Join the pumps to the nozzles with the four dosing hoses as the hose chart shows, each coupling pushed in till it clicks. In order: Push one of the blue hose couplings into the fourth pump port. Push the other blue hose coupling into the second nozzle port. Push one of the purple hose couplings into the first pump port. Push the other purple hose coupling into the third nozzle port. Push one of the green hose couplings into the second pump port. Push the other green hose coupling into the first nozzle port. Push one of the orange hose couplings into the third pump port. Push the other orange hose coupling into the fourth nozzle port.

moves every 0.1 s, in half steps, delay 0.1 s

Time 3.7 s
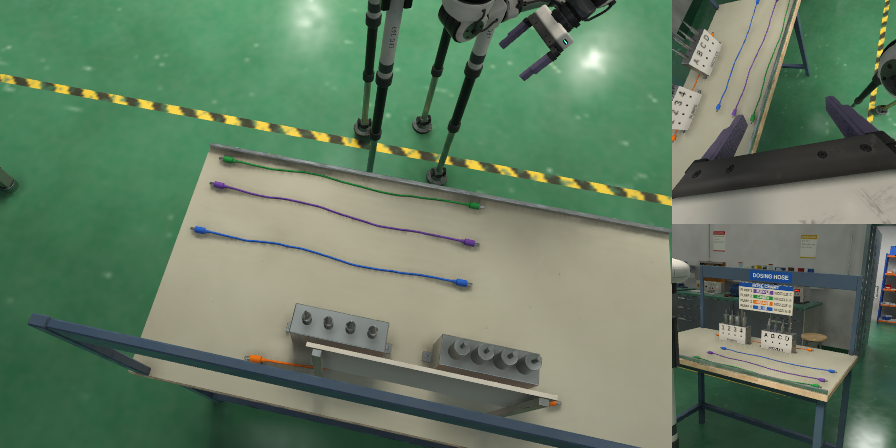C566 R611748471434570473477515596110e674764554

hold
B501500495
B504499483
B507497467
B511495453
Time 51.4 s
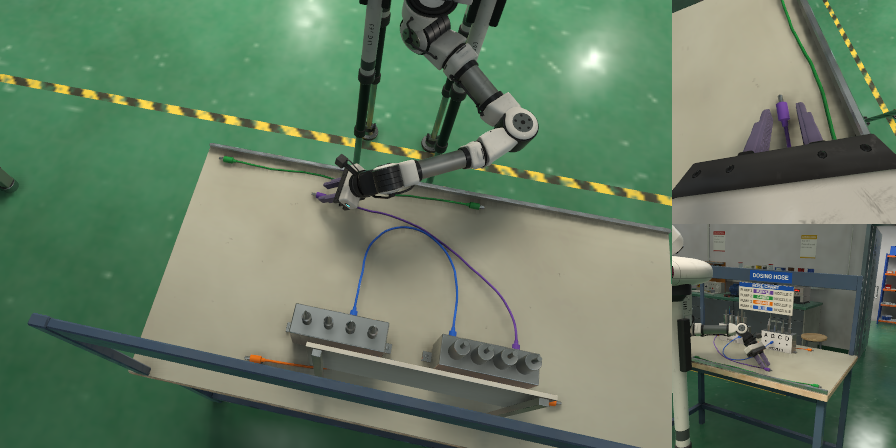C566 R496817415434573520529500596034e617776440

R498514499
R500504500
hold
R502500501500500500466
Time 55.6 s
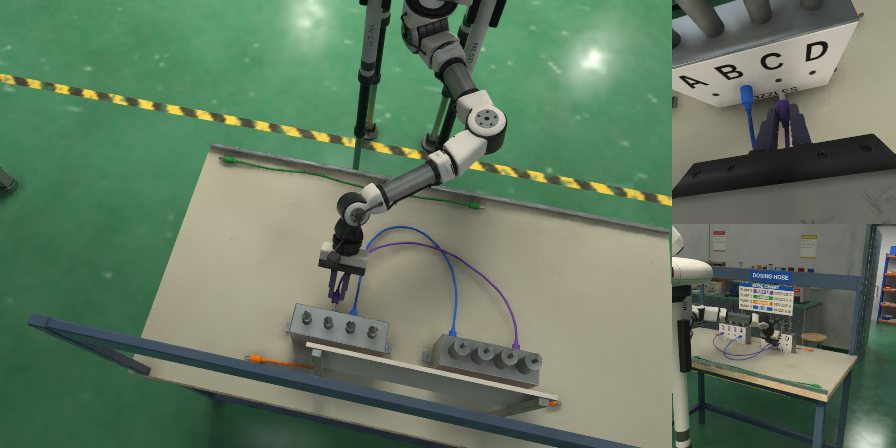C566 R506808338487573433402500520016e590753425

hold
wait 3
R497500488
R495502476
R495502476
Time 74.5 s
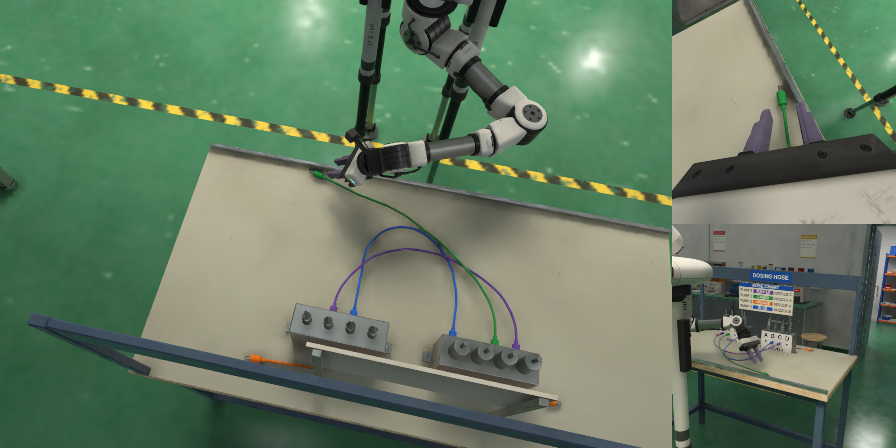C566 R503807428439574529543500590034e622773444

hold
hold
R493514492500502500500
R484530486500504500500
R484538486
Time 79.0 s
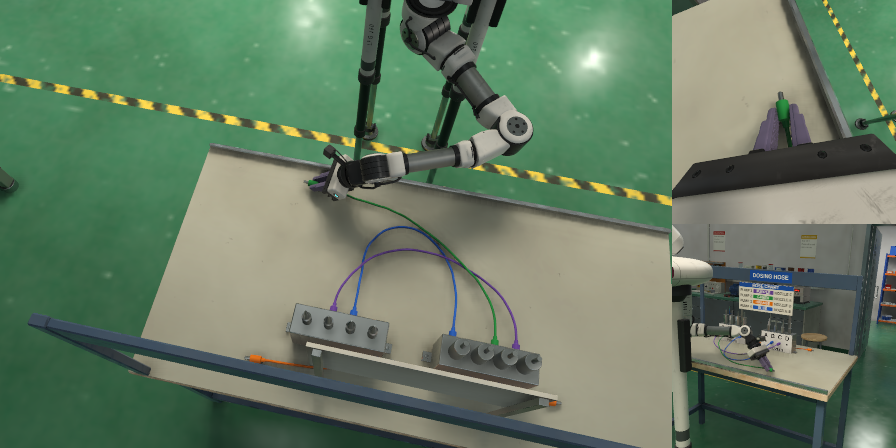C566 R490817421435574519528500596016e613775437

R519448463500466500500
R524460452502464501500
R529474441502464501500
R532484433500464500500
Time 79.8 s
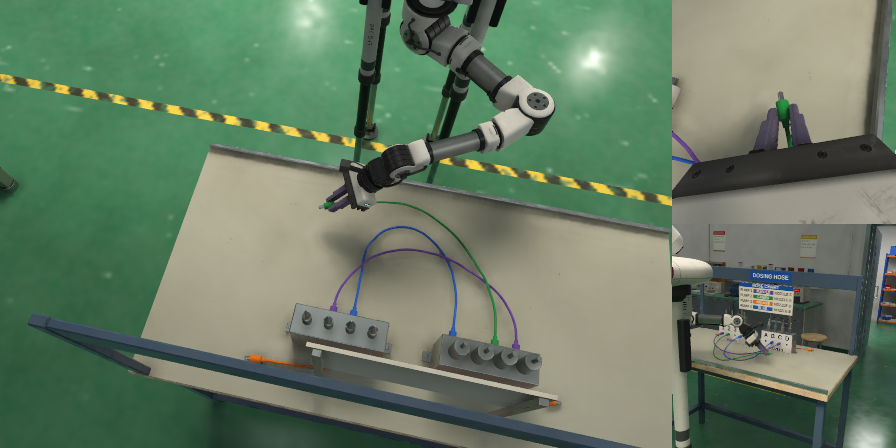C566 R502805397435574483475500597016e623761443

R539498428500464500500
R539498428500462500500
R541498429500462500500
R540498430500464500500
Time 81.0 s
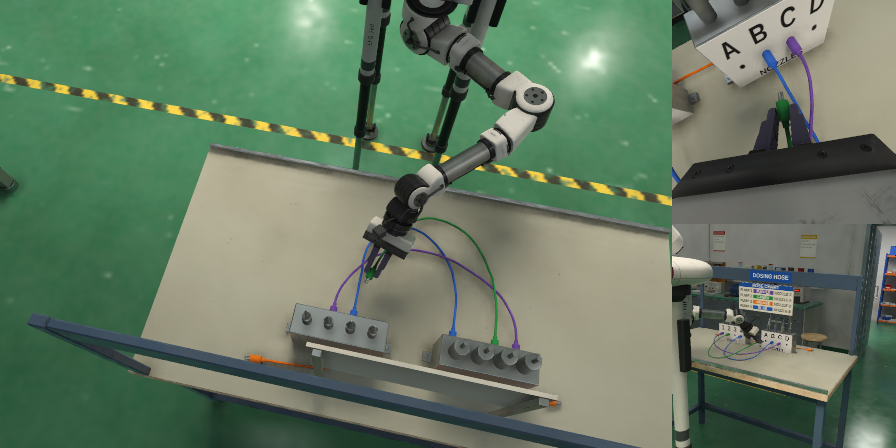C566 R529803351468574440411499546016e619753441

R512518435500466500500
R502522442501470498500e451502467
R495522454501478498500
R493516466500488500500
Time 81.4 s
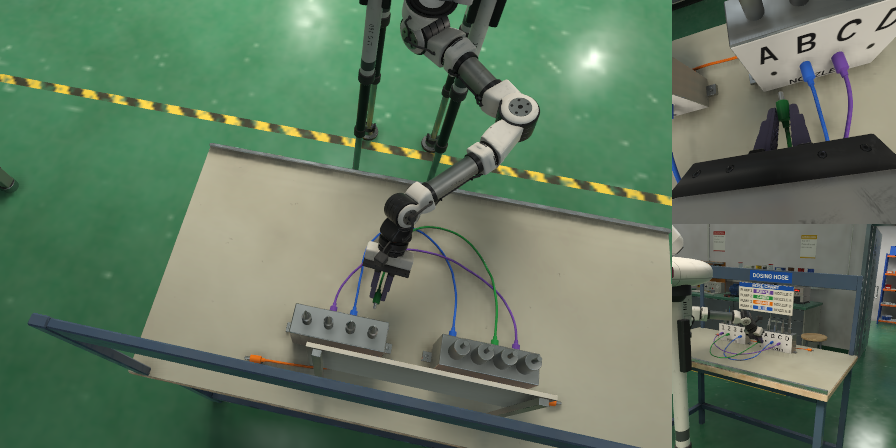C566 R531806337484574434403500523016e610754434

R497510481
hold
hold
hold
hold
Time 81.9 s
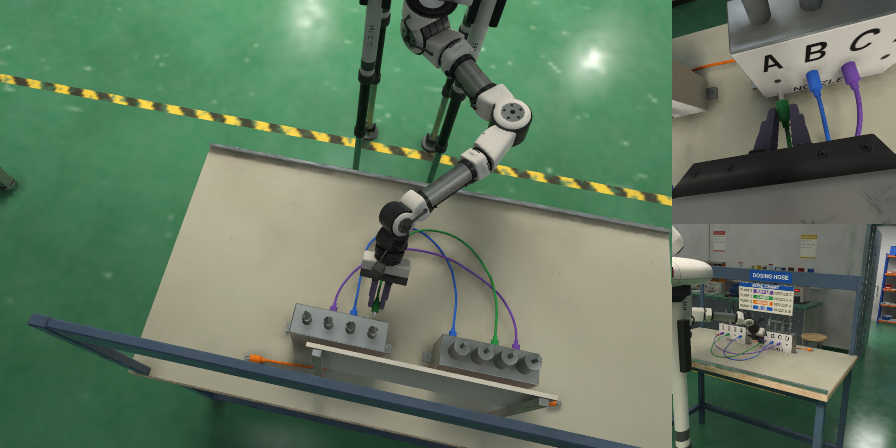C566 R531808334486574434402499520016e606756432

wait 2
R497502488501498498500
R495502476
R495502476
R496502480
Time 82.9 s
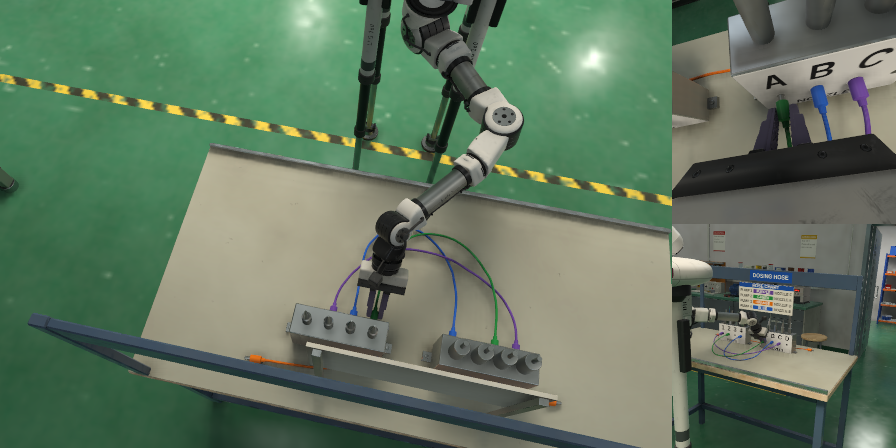C566 R530808327488574434402501519016e601756429

R496502480
R495502476
R495502478
R497500488
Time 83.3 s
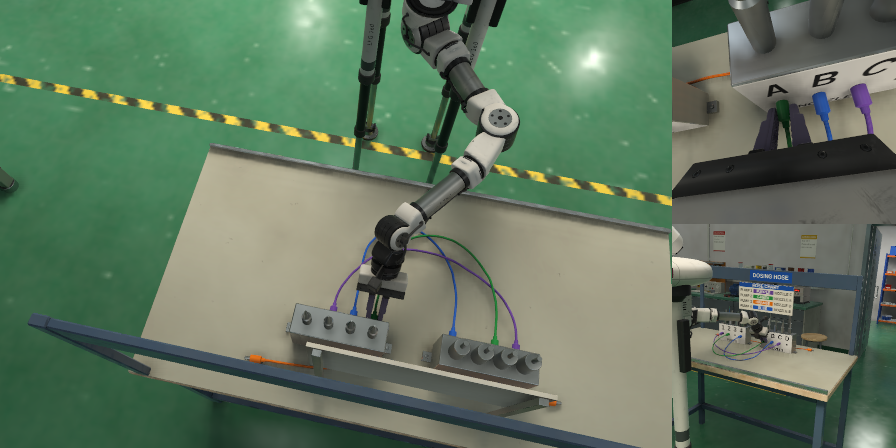C566 R529808325488575435402501519016e599757428

R498500495
R499500502
R498500504
hold
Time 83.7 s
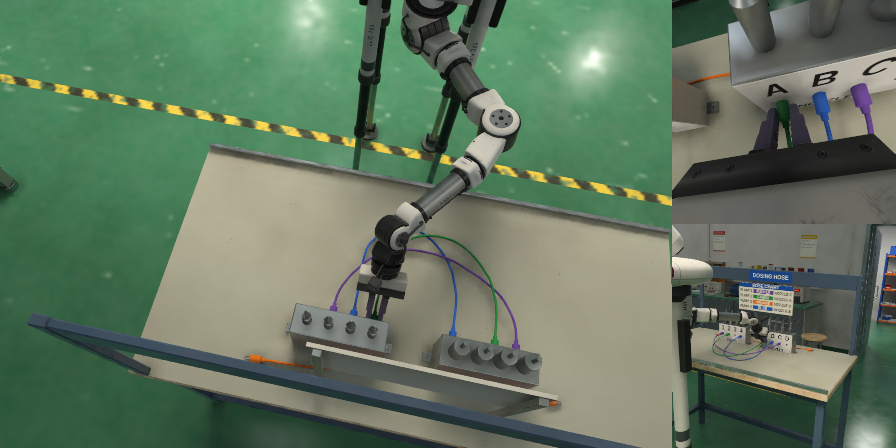C566 R529808325487574434402501519016e599757428

hold
R499500502500500500517
R498500499
hold
hold
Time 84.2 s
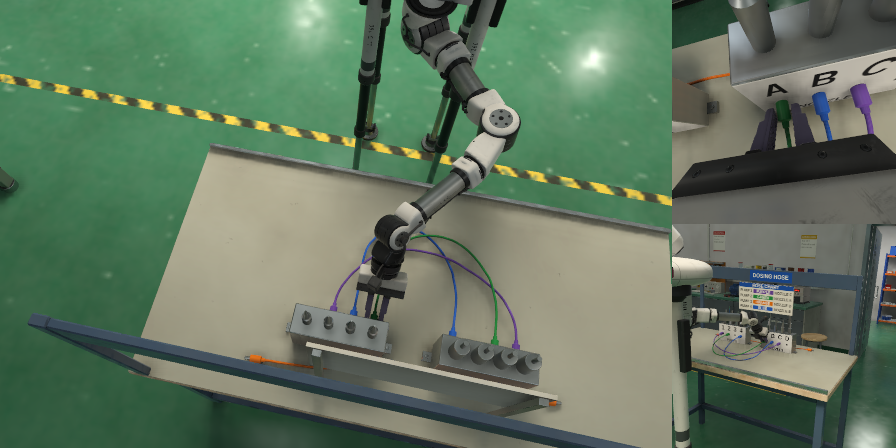C566 R529808325488574434402501519029e599757428

hold
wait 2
R502484514
R506468531
R511452553
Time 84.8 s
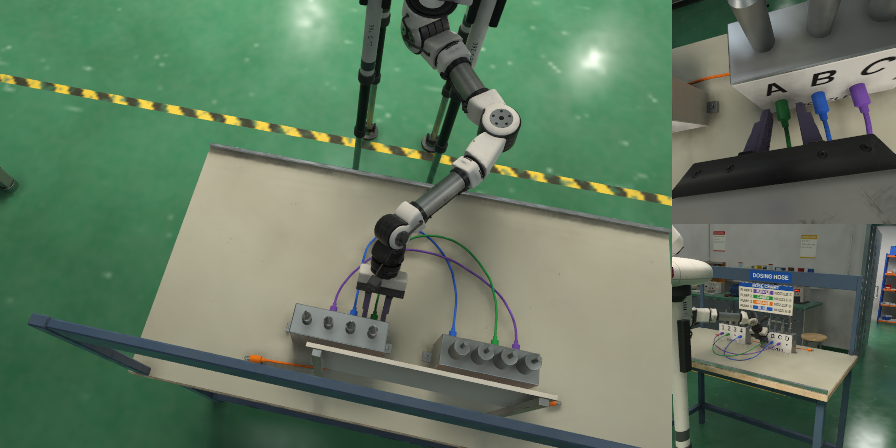C566 R529807326487574434402501519033e600756429

R516446571
R520452588
R521464599
R520476606e561470549
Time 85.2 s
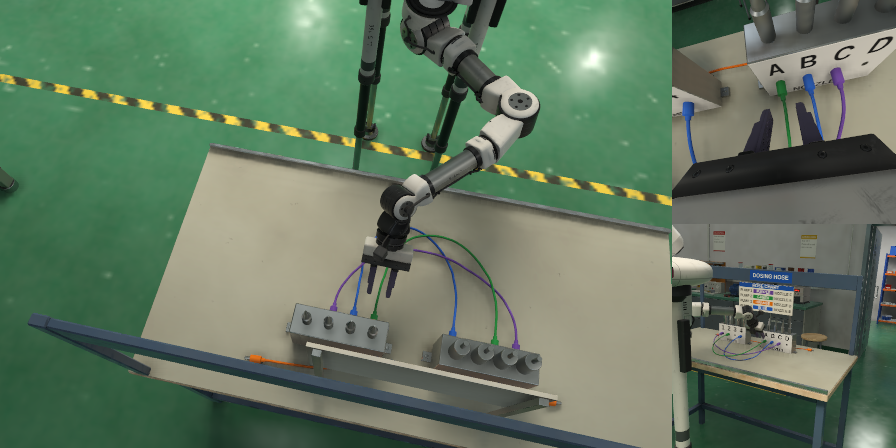C566 R532797341488574433402501519033e610749435

R521484608502500501500e558470552
R523488609
R523490609
R520490601
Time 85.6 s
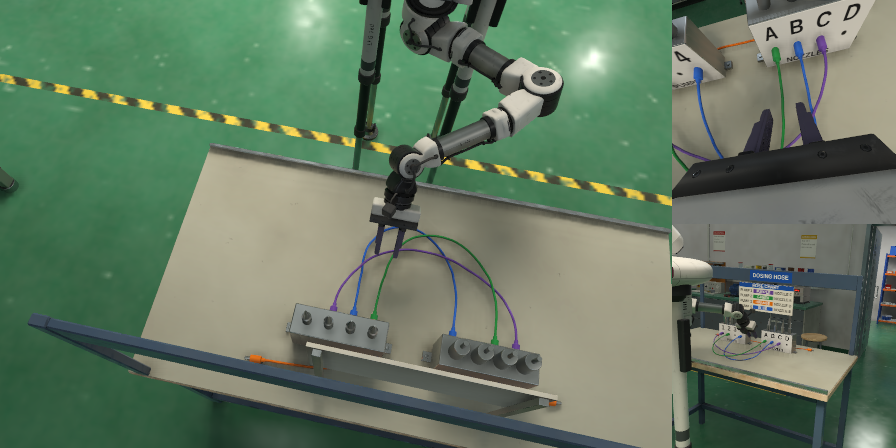C566 R537793364487573433402500519033e623743446

R518490591
R514494570
R509496548e517488525
R505498524e507488514
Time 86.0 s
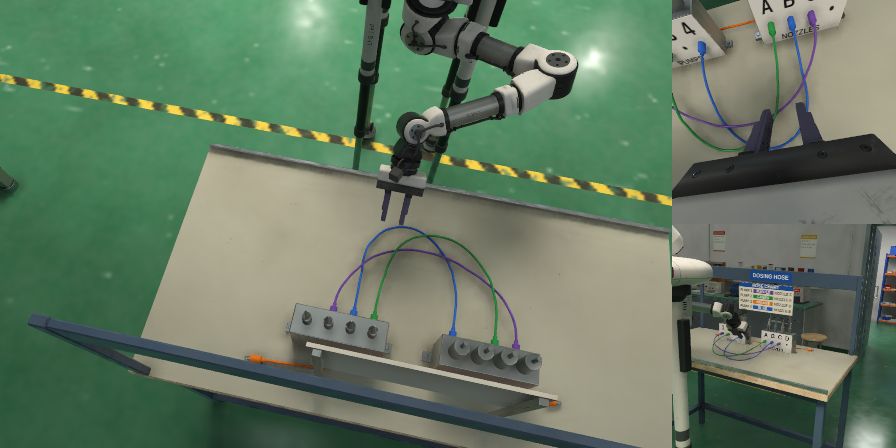C566 R541791384487574433402500519033e631741456

hold
hold
hold
B501498500
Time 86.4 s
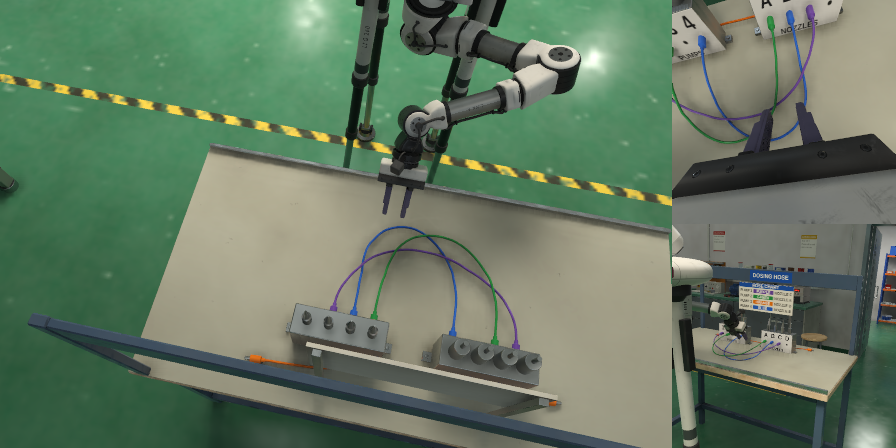C566 R541791387487574434402500519033e632739458

B506494501
B513488501
B520481502
B525474502
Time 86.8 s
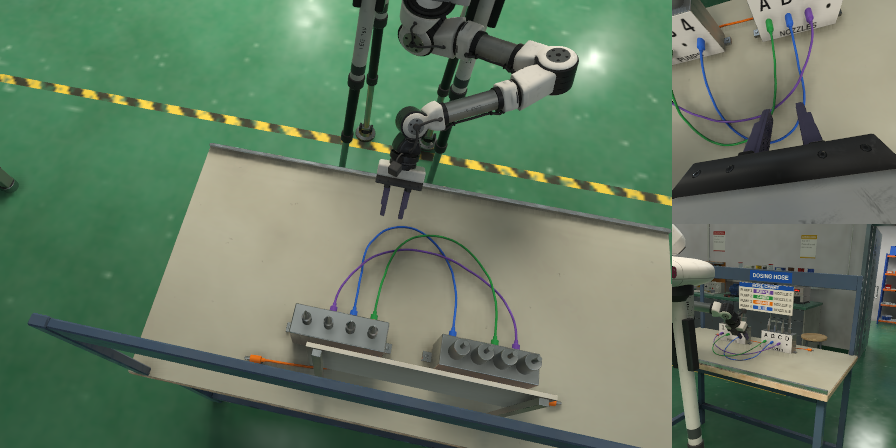C566 R539790385487574434402500519033e630739456

B530469502
B535465502
B538462503
B540460504
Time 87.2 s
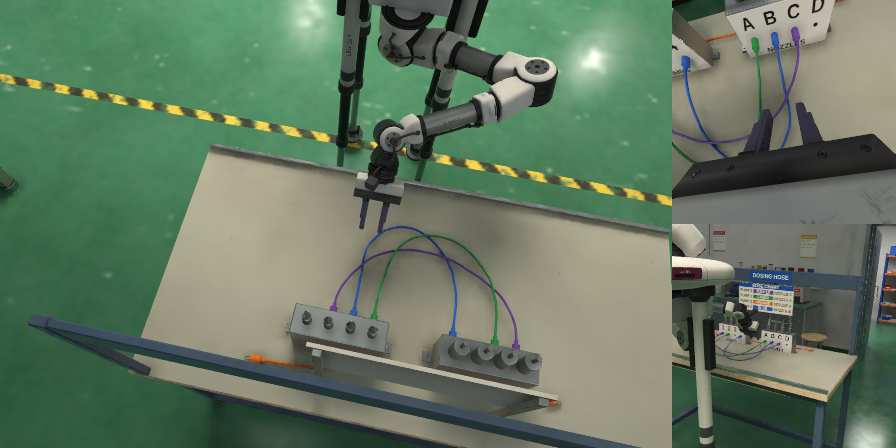C566 R525790375488574434402500518033e615739447

B540460503
B539460503
B538462503
B535465503
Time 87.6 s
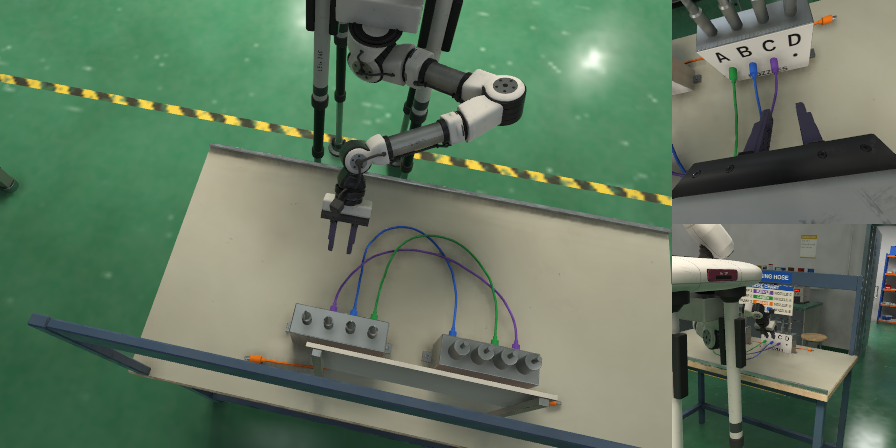C566 R506791361488574434402500517033e595739434

B532469502
B527473502
B521479502
B514485501
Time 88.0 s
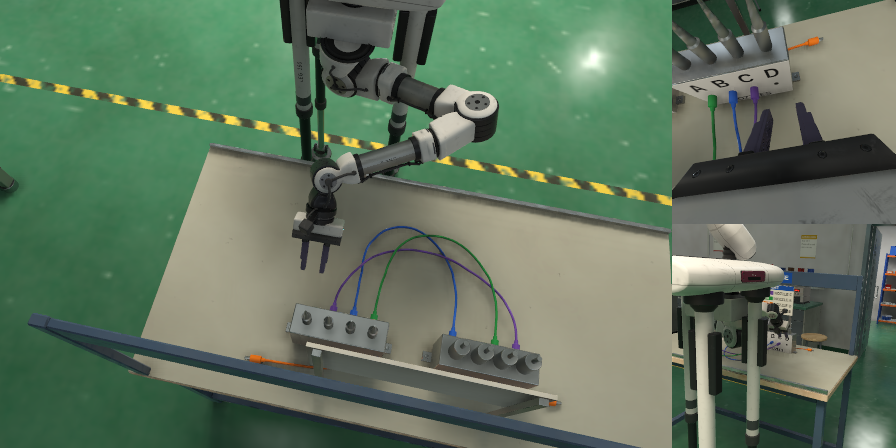C566 R490791350489574434401500517033e580739423

B508492501
hold
hold
hold
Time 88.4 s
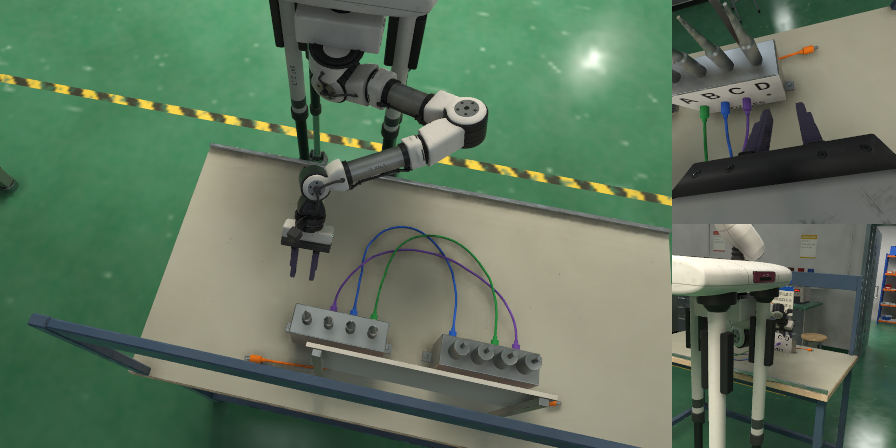C566 R486791346489574434401500516033e575739420

hold
hold
R496482500503506499500
R492460503505514498500
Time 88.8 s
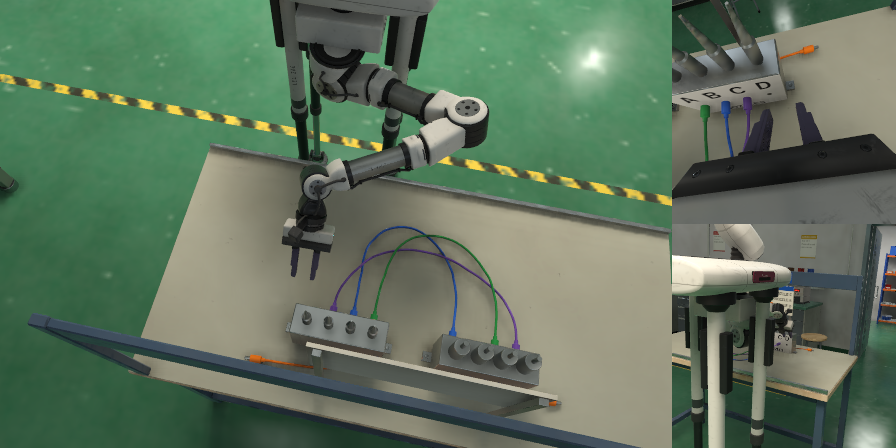C566 R486791346489574434401500516033e575739420

R487436505510520498500
R485420504512526497500
R482406505513530495500
R480402506513532495500
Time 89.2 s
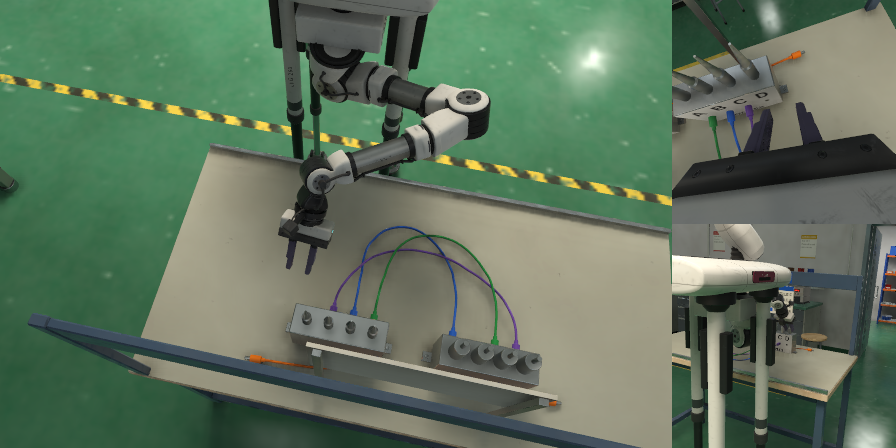C566 R484778347482579441405500530033e575733422

R480400506514534493500
R480402504512534492500
R479408504512534492500
R480422500513532491500e460496453
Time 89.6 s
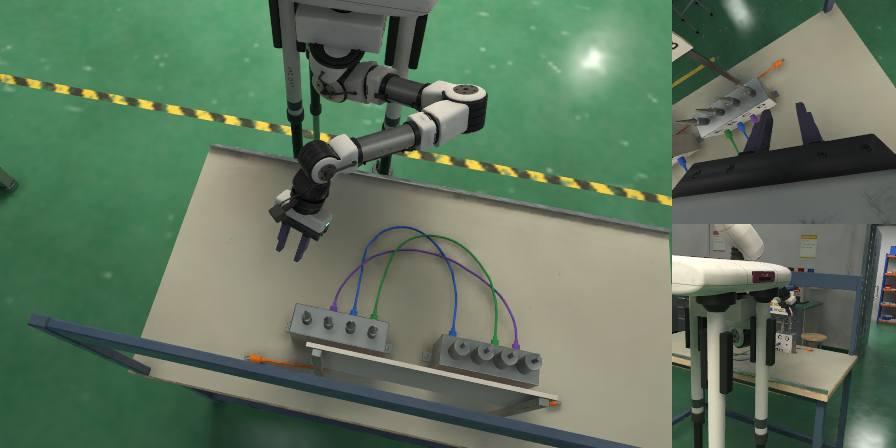C566 R479756349472585455415500553033e571727420

R480450491511532490500e456516441
R479484479511534490500e456520443
R480522467510534487500
R479552458510532487500
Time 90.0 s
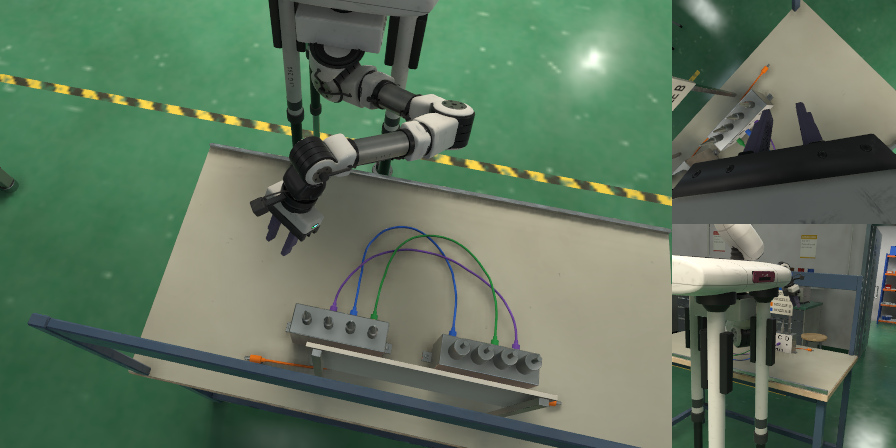C566 R474745347469591471431500572033e562729409

R478574451508532486500
R477584448508532488500
R477588448506532487500
R478588446505532485500e447524461
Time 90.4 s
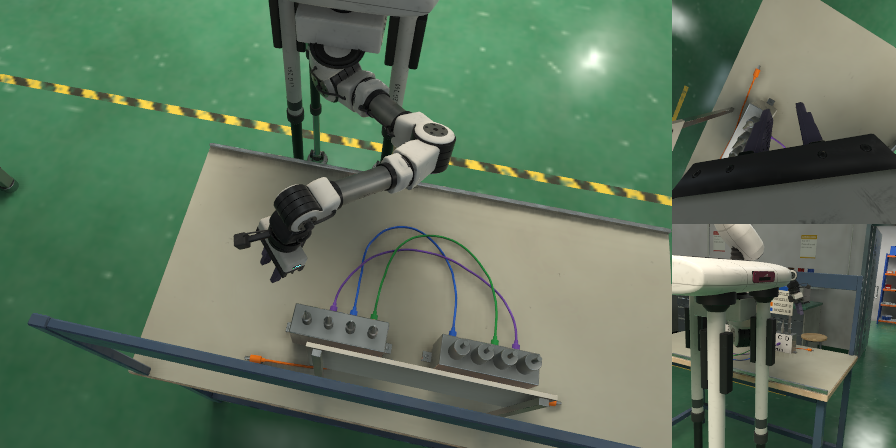C566 R470759337473595485451499587033e552735399

R479588444505534485500
R481586445504534486500
R481586445502532486500
R481586445500532485500
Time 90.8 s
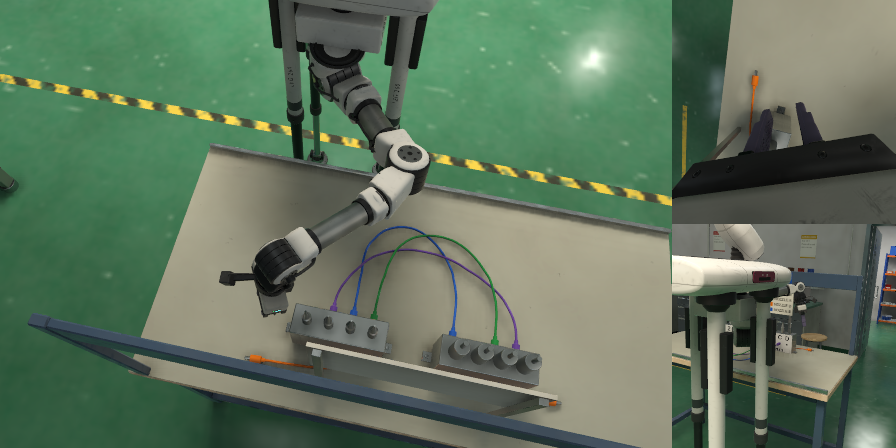C566 R465778325481598496475499597033e539742390

R479586444498532484500
R480586443498532484500
R483582446498530484500
R484572453498526486500
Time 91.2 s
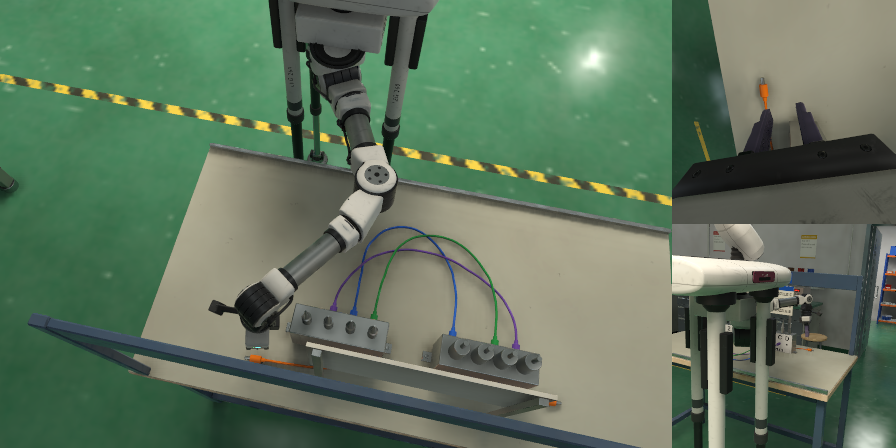C566 R461796314492600501499499600033e522749383

R488554464498520490500
R492534474496514494500
R498516486
R500504496498502499500
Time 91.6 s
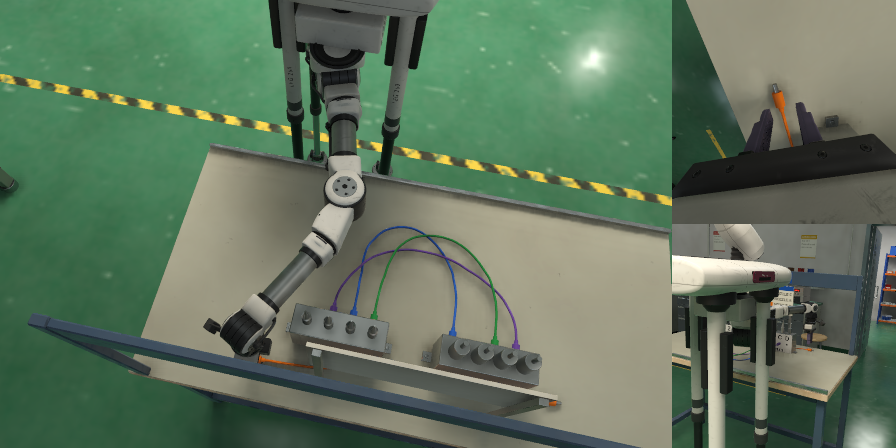C566 R459808306499600501515499599033e507754381

hold
hold
hold
R502518496500496500500
R501536494500494500500
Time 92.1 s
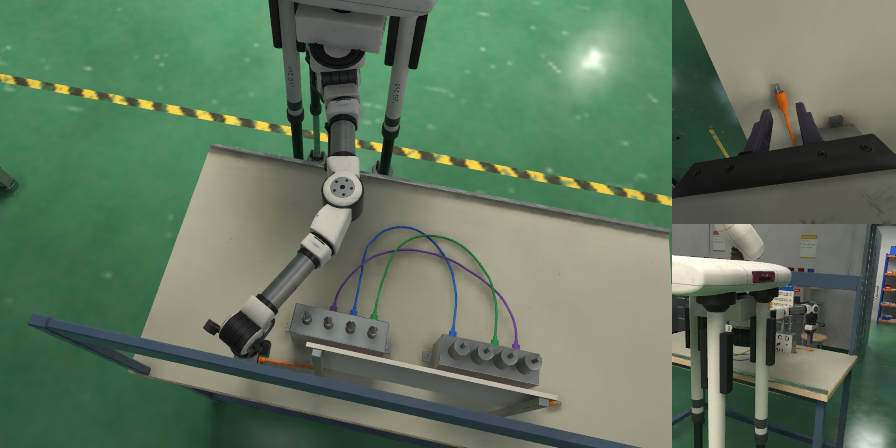C566 R459809305500600500516500599033e507755381

R500546496
R498544499500498500500
R497536501500498500500
R496526500
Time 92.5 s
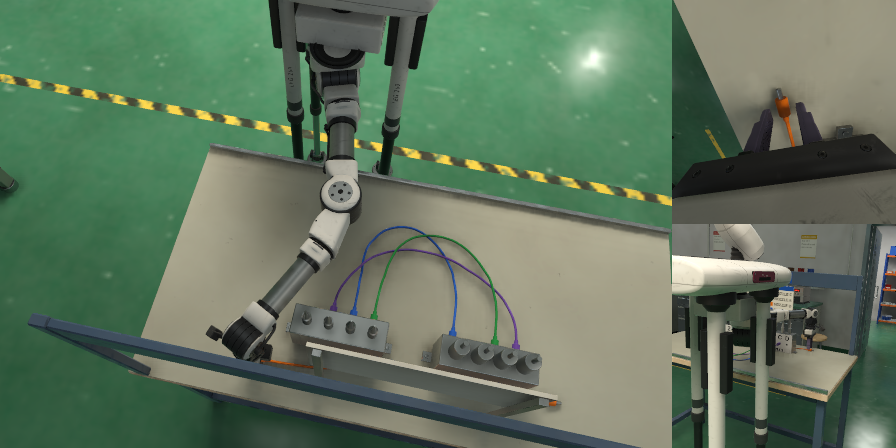C566 R459817304500600500513500599033e506759381

R498514499
R500504500
R500502500500500500467
hold
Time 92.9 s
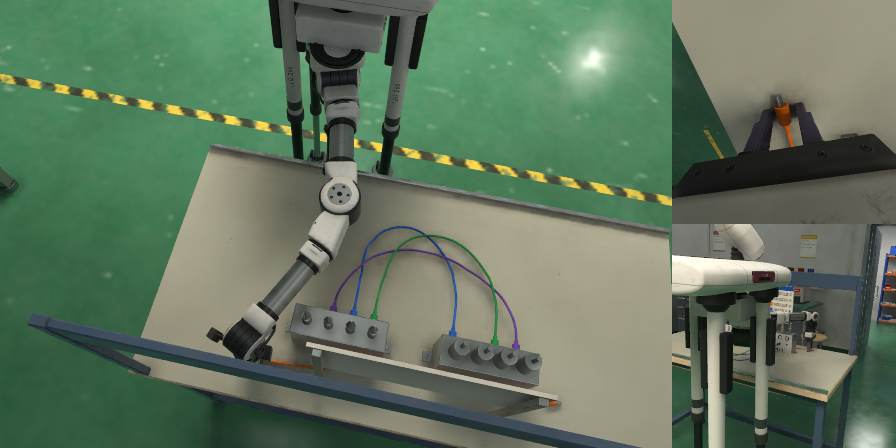C566 R458821304500600500512500599033e506761381

hold
hold
hold
hold
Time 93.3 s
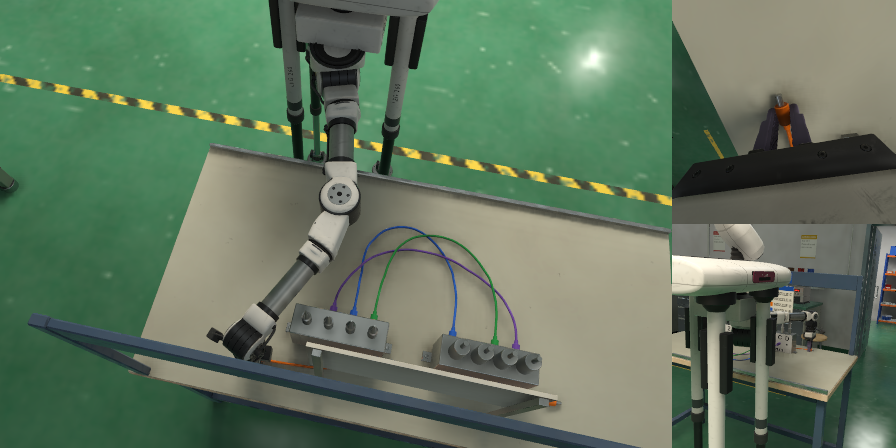C566 R458821304500600500512500599016e506761381

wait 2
R483494503
R461486509500502500500
R436482521
R421484535500502500500
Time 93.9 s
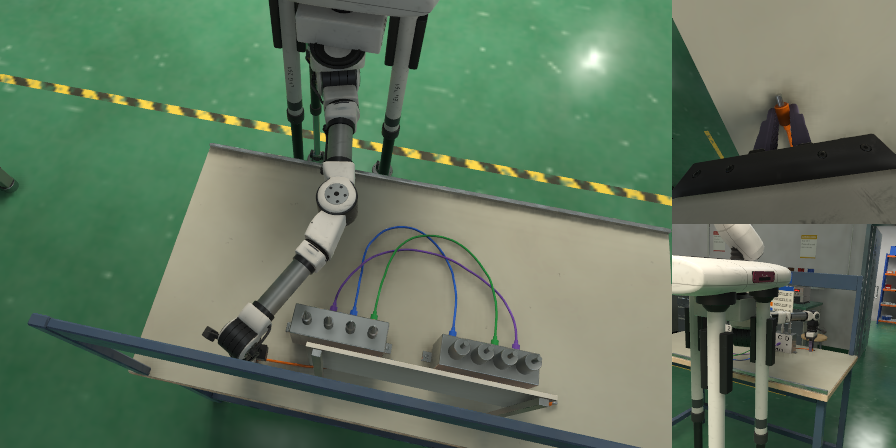C566 R454819305500600500513500599016e503760381

R411490546500504500500
R407496550500504500500
R405500556502504501500
R407500557
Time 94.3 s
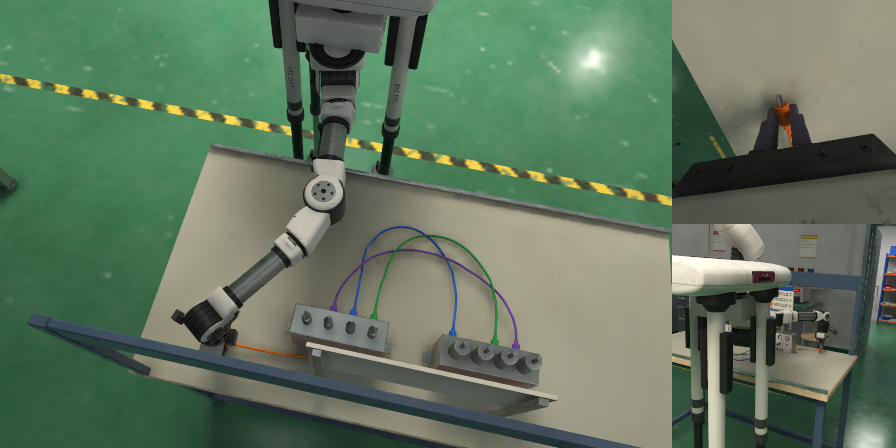C566 R436817314500600500515500599016e496759381

R410500554500502500500
R413500551500504500500
R423504544
R438510536499502502500
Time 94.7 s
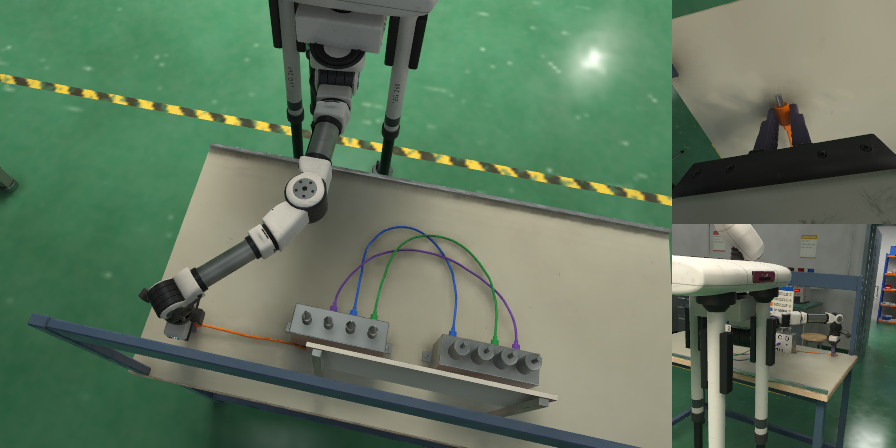C566 R416817326500600500518500598016e485759383

R457516522499502502500
R474520510500502500511
R488514503
hold
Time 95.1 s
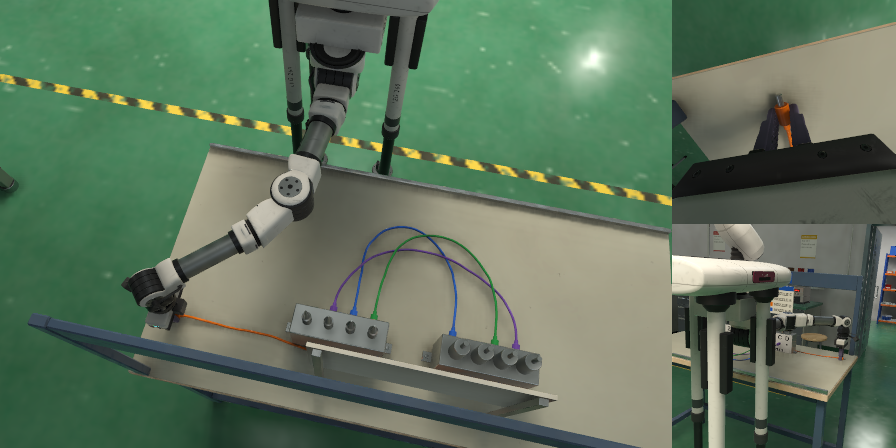C566 R406820331500600500519500598016e478760384

hold
hold
R500502500501500507500
R500502500502500514500
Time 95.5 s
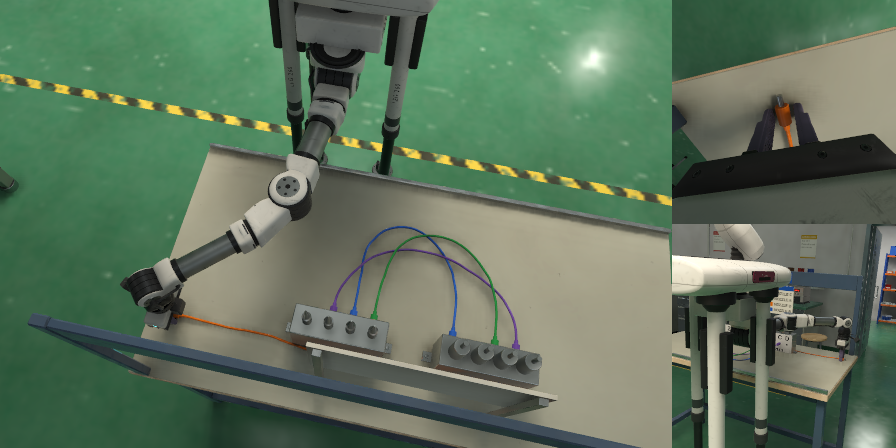C566 R405821331500600500519500598027e478760385

R500500500505500522500
R498500499507500529500
R498500499507500534500
R497500501509500535500
